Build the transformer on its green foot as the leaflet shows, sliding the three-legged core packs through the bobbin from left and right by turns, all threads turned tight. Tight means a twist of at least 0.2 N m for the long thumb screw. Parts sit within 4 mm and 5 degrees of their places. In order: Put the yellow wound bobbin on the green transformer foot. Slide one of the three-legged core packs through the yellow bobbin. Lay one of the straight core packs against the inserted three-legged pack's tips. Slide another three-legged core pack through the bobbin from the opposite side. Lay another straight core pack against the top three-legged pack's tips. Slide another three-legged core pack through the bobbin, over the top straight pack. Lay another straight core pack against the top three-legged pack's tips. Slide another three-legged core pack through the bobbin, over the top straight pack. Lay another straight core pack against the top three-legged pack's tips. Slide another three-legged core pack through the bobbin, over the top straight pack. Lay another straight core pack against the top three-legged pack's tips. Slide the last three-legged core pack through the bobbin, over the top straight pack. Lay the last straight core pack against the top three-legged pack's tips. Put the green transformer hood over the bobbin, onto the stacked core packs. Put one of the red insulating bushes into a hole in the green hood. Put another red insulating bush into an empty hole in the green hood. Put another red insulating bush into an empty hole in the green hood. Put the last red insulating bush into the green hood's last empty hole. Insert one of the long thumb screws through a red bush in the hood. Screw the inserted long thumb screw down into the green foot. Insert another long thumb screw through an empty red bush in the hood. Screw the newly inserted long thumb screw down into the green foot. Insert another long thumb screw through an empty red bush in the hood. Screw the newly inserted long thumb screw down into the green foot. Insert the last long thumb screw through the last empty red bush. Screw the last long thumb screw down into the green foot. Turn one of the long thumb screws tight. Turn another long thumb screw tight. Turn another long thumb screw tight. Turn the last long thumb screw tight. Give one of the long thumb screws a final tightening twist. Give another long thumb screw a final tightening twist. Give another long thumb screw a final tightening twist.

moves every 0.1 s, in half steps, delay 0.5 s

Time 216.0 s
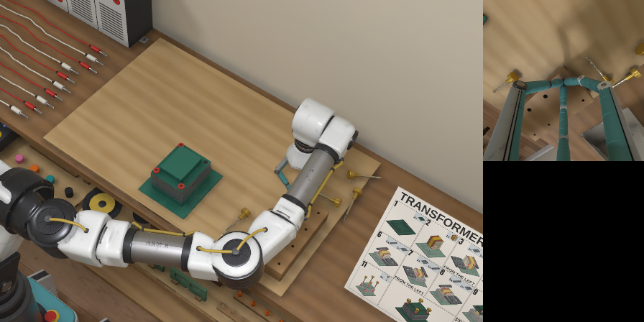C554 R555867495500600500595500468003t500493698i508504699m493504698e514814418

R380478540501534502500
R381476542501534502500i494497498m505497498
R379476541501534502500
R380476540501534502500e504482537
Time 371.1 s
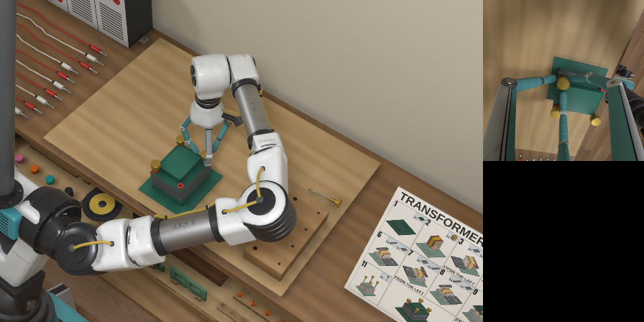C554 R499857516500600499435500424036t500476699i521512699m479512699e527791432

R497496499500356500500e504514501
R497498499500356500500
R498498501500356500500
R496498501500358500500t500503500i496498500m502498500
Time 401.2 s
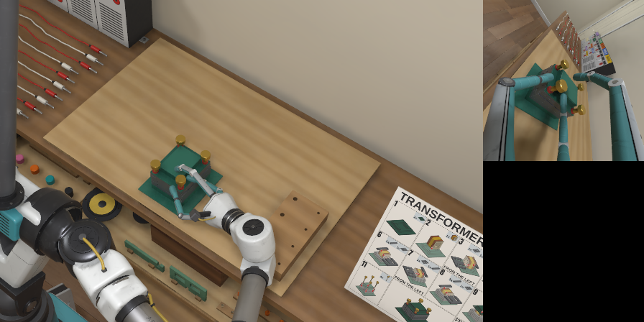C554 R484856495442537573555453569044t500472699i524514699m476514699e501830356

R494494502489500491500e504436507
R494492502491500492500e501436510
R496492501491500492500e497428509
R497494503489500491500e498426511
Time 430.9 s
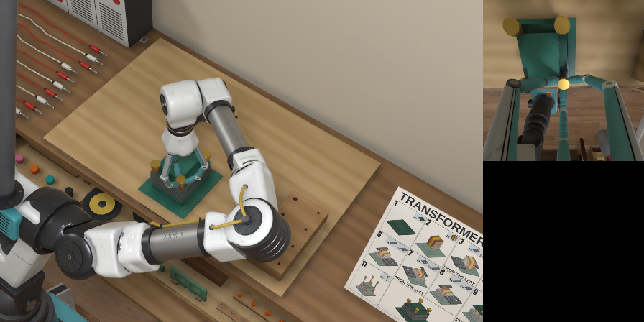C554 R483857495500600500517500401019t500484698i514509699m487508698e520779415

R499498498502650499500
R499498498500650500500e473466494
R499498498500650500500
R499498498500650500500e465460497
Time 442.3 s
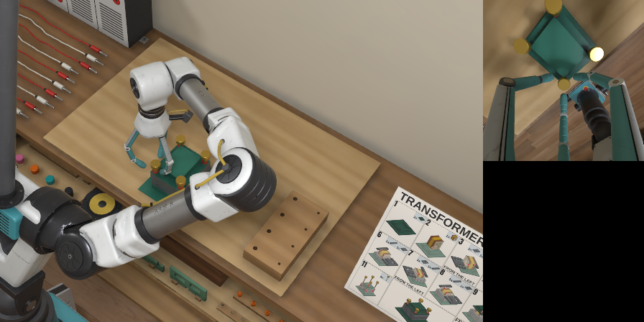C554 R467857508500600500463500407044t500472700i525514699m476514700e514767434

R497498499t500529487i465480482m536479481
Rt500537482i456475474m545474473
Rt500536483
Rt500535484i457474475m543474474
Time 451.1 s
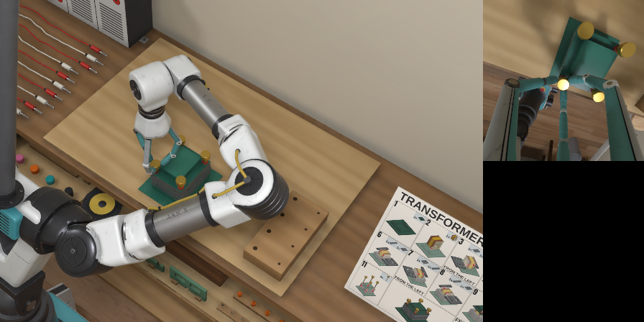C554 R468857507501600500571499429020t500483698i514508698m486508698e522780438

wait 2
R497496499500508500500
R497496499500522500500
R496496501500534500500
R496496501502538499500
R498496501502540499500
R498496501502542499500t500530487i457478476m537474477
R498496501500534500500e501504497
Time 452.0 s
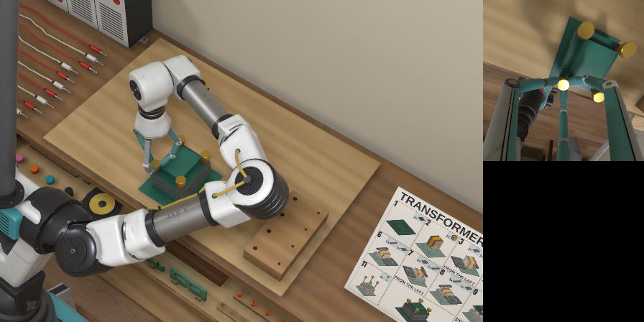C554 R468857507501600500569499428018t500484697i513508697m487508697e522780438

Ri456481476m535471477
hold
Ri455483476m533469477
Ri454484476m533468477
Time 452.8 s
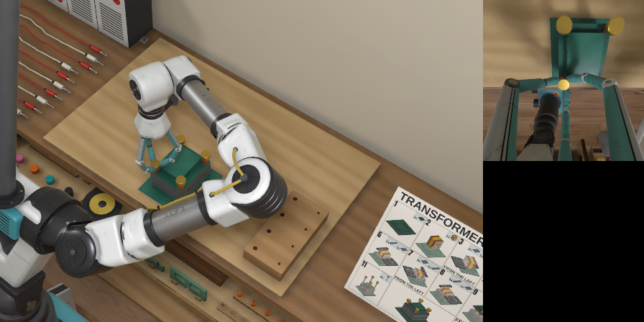C554 R467857507501600500541499409018t500485697i515504697m491511697e521778437

R497496499500546500500
R497496499502546499500i452489476m531463477
R495496497500546500500i454491477m531461477
R493496498500548500500i454494477m530460476
R494496500500548500500i454496478m529458476e496492495
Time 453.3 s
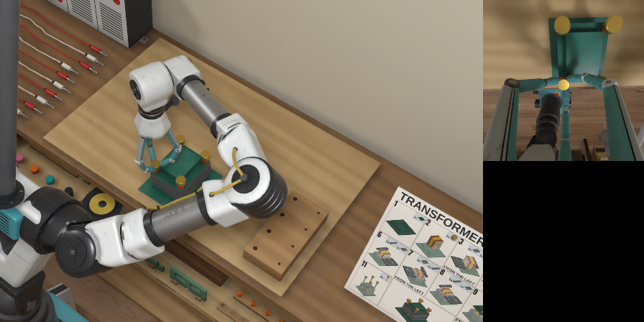C554 R468857507500600500534499406018t500485697i515504697m491512697e520777437

R493496498500538500500t501530488i454498478m527456476
R491496499500522500500t501530488i456500479m527454475
R489496499t501530488i456503480m526453475
Rt501530488i456504480m525451475
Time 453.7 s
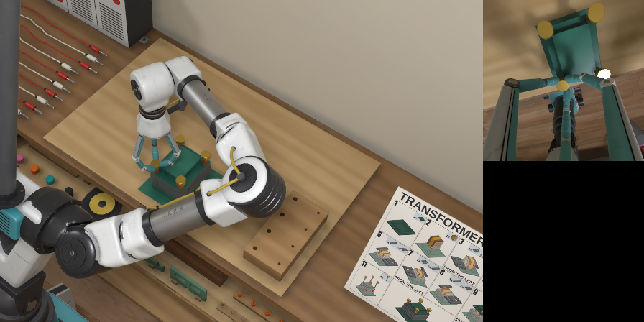C554 R468857507501600500507500400017t500484697i513501697m492514697e518774436

Rt501529488i456505480
R496498499t501529487i455507480
Rt501529488
Rt501529488
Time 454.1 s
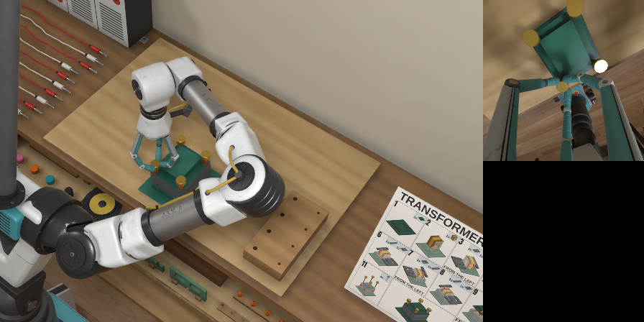C554 R469857507500600500487500401016t500486696i511499696m492515697e518773435

Rt501528488
Rt501528488
R497498499t501528488
Rt501528488
Rt501528488
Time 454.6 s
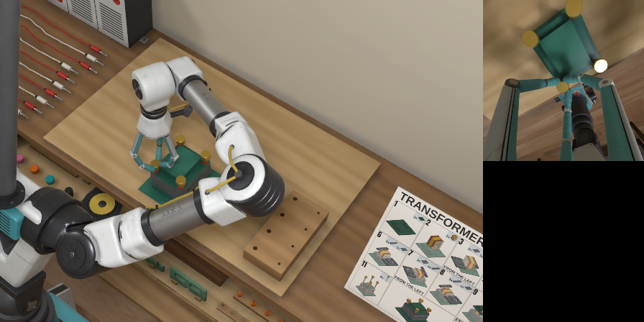C554 R469857507500600500487500401015t500486696i511499696m492516697e518773435

R496498499t501528488m525450474
R497498499t501528488
Rt501528488
Rt501528488
Rt501527489
Rt500527489i467484481m524475484
Ri469485482m523475484
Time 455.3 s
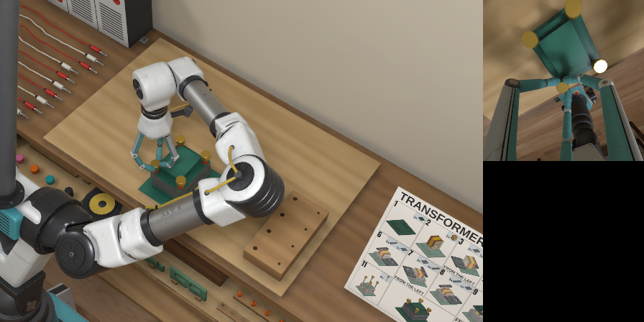C554 R469857507500600499487499401015t500486696i510499696m492516697e518773435

hold
Rt500528487i467488481
Rt500510496i486499495m500489496
Rt500492502i507510504m484504505
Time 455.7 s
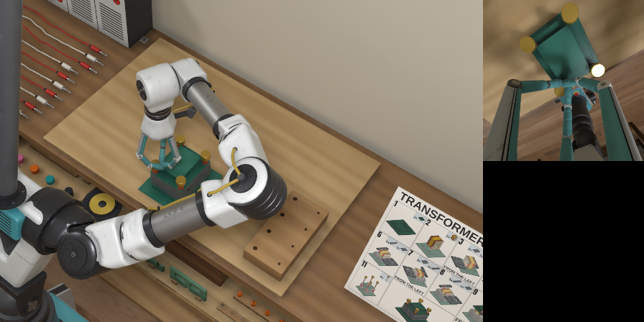C554 R471858507501600499486500401001t500492694i503498693m505508692e518774435

Rt500483504i515516506m476508507
Rt500478503i520518506m468507507
Rt500482502i516515503m462507508
Rt500494501i508506501m464504506
Rt500502500m488501501
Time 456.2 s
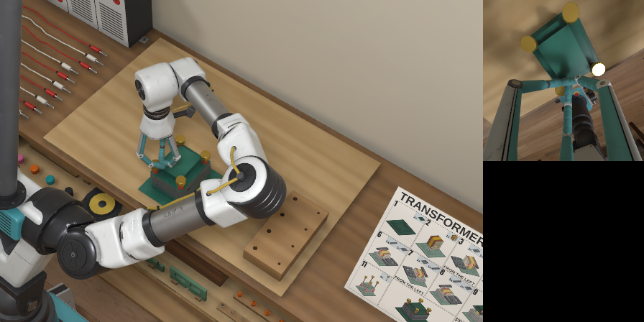C554 R471858507501600500486500401005t500490695i504496693m508507692e518773435

Rt500504500m503498499
Ri500499500m508497499
Ri499499500m507498500
Rt500501500
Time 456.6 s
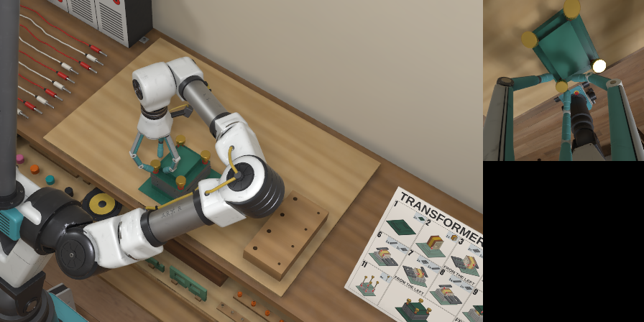C554 R469857507501600500486500401049t500466699i525515699m474516700e518773435

hold
Rt500501500i499499500
Rm501500500
hold
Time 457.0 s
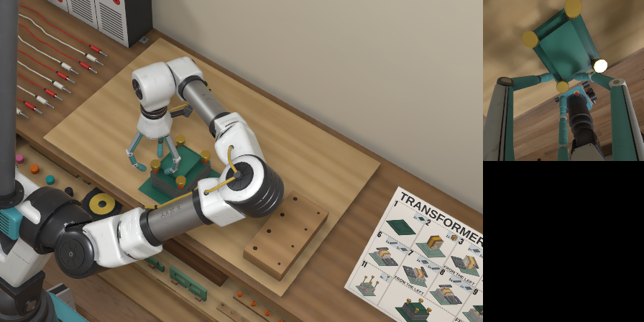C554 R469857507500600500486500401048t500470699i526516700m472515699e518774435

hold
R485494501t500504501i495497500m504497500
R477492501t500507501i493496500m507496500
R477492501t500511500i489494500m511494500
Rt500504499i499499499m502499499
Rt500510497i487493496m512493496
Rt500521492i471484487m525485488
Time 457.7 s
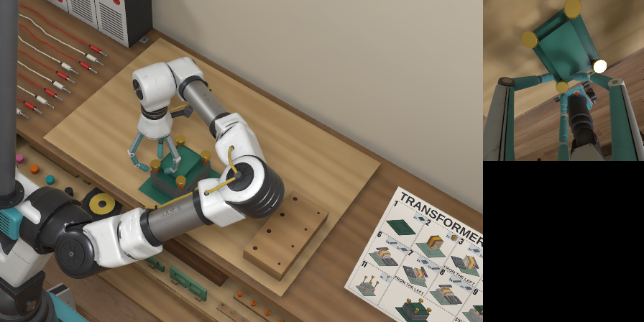C554 R469857507500600500486500401044t500471699i524514700m476514700e518773435

Rt500532486i456475477m539477479
Rt500533485i454473474m538478478
Rt500525490i462477480m529484485
Rt500521492i466480483m524488488
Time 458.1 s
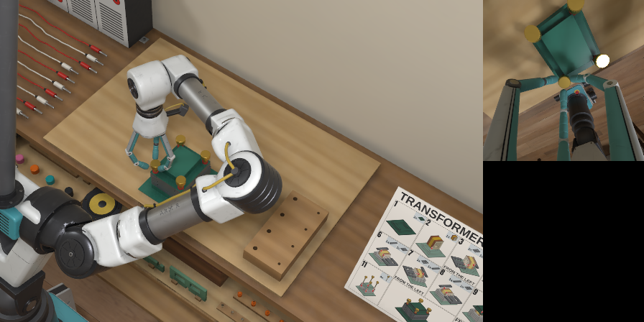C554 R466857507501600500486500401027t500481699i519510700m484510699e517772436

Rt500522491i464478482m526487487
Rt500526489i460476479m531484484
Rt500530487i456473475m535482480
R496496499500502500500t500531486i454472473m537481479
R496496499502514499500
R496496499502528499500
R496496499502536499500t500528488i457474476m533483482
R497496499500540500500t500522491i464480482m526487487
R497496499500540500500t500526489i458479479m529483484e500498494
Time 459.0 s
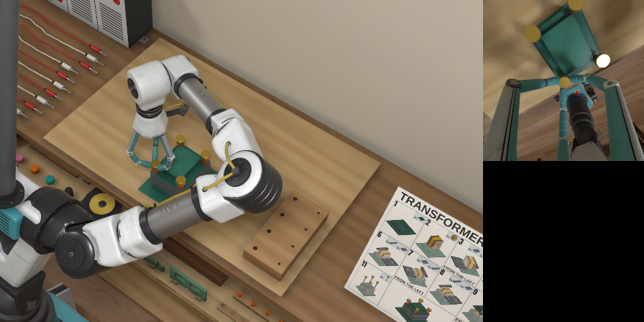C554 R466857507501600499486500401017t500485697i517510699m490505697e517772436

R497496499500538500500t500529487i451478474m532480481
R499496498500528500500t500531486i448478472m532478480
Ri448481473
Rm529477481
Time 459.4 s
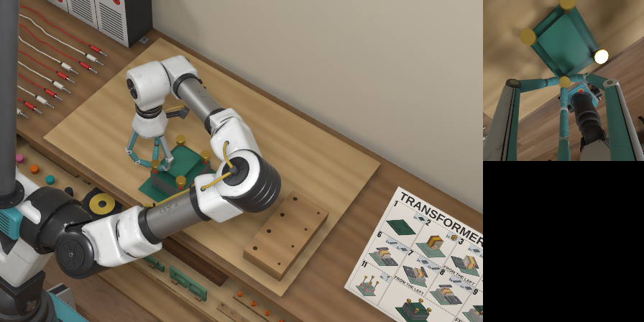C554 R466857508501600500471500404017t500485697i519507699m492507697e516770436

Ri448481473m529476481
hold
R501496496500504500500t501531487i447482473m528475481
R501496496500514500500
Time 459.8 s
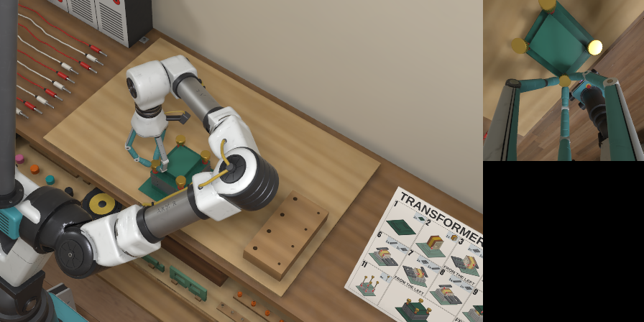C554 R466857508501600500453500412017t500485697i521506699m495508696e515769436

R501496496500528500500
R501496496500538500500t501531487i446483473m528474481
R501496496500542500500t501531486i446484472m527473481
R500496494499544498500t501531486i445486472m525473481e497494492
R500496494499544498500t501531486i444486472m525472481
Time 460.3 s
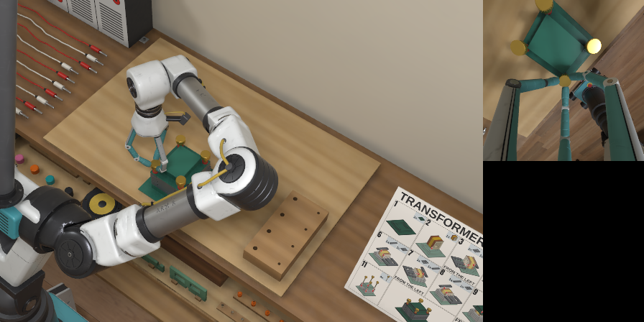C554 R466857508500600500451500413017t500485697i521506699m495508696e515769435

R500496494499546498500t502531487i444486472m524472482
R499496492500544500500t502531487i444487472
R499496492500532500500t502531487m523471482
Rt502531486i443488471
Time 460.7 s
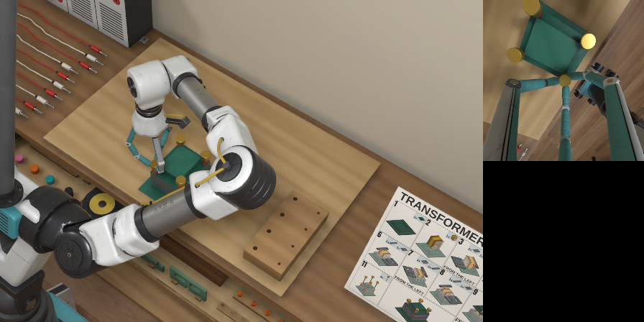C554 R466857508500600500435500424017t500485697i521505699m496508696e513767435

Rt502531486m522470482
R499496490t502531486
Rt500533486i483476488m533489482
R497496486i493479494m532492484
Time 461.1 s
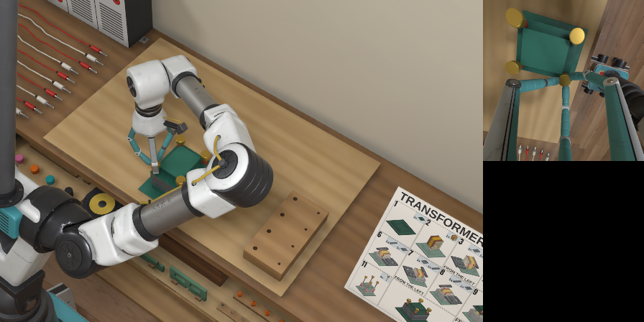C554 R466857509501600500418500443017t500485697i521506699m496507696e512765434

R497496491t500523492i502485500m521498492
R498494494t500501500i523499508m498511503
R498488494t500486503i540509512m481521507
R497482497t500485503i537511509m477519507
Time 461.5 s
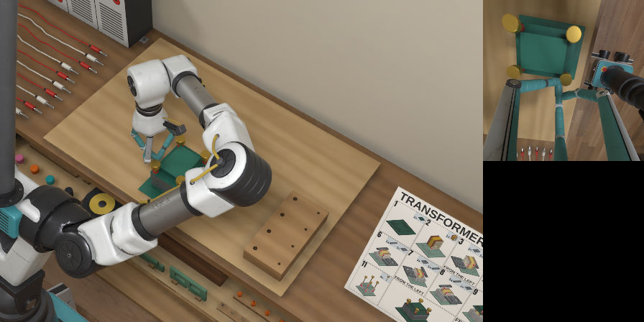C554 R466857509500600500416500446018t500487696i478509684m496491692e512765434

R499478498t500485502i528510506m483515504
R500476500t500495500i516501502
R501478496t500499500i505497500m500503500
R502484493t500502500
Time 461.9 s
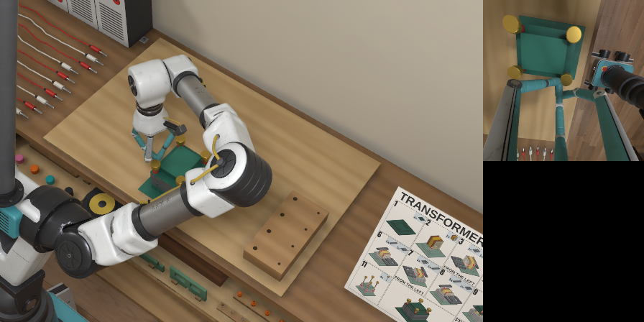C554 R466856509500600500415500447008t500486697i493507693m495494693e511764434

R504492492i498499500
R504498492i499500500
hold
hold
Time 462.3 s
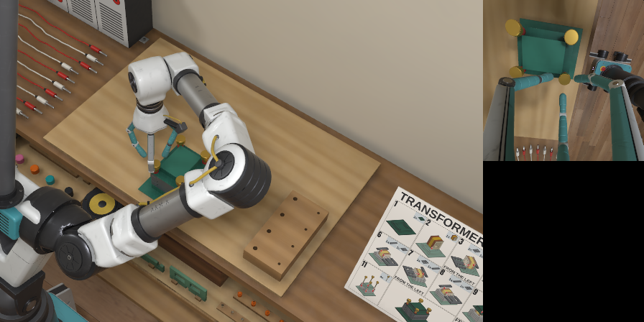C554 R467853508500600500415500447046t500470700i526516700m475514699e511763433

R497498499
hold
hold
R498508501
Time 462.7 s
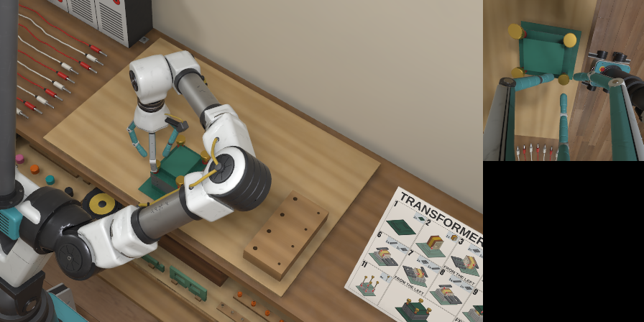C554 R468852507500600500415500447044t500472700i525514700m475514699e511764431

R498518501t500503500i498499500m502499500e512514504
R498526501t500505499i494496499m506496499e513516508
R496526501t500516495i480489494m519489494e513516506
Rt500503499i496498499m503498499
R496508499t500495502i506503502m494503502
Rt500491503i509506503m491505503
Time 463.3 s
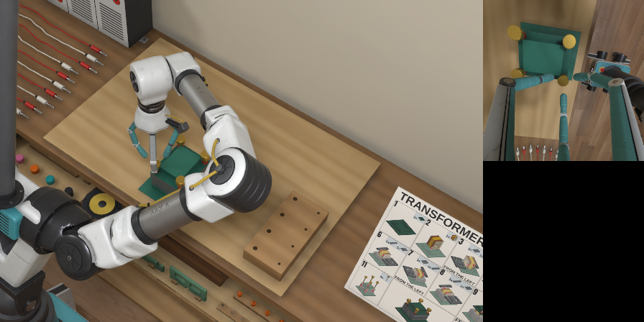C554 R468853507500600500415500447044t500472700i525514700m476514699e511764432

Rt500497501i503502501m497502501
Rt500506498i492496498m507496498
Rt500503500i498499500m502499500
Rt500507499i492495498m508496498
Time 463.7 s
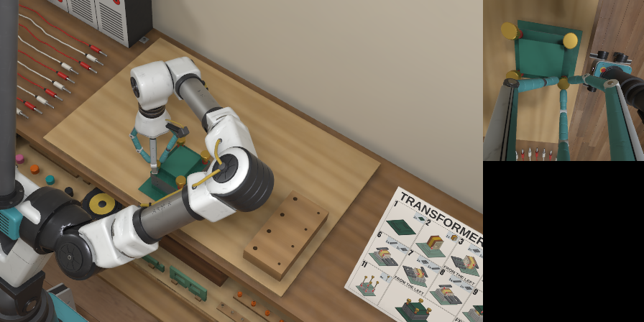C554 R468857507500600500415500447025t500481698i516509698m484509697e512765433

Rt500515496i482490494m518490494
Rt500502501i498499501m502499501
Rt500502500i496498500m504498500
Rt500516494i478488491m521488491
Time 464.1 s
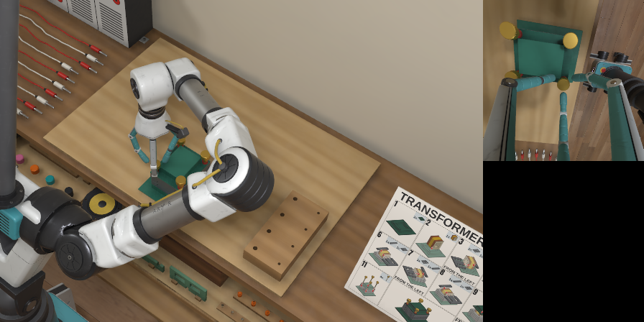C554 R468857507500600500415500447029t500479698i518510698m482510698e512765433

R498498501t500531486i462478479m538478479
Rt500534484i457475474m543475475
hold
Rt500531486
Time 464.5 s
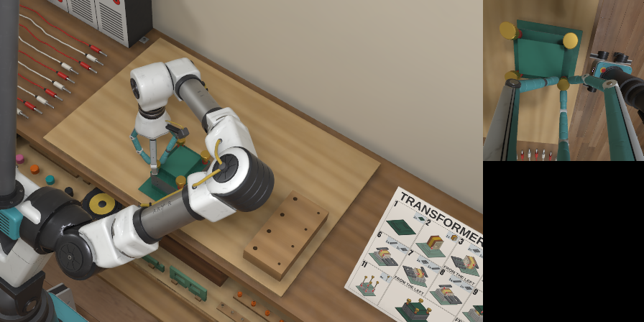C554 R468857507500600500415500447022t500482699i515509699m485509699e512765433

hold
Rm543476475
hold
hold
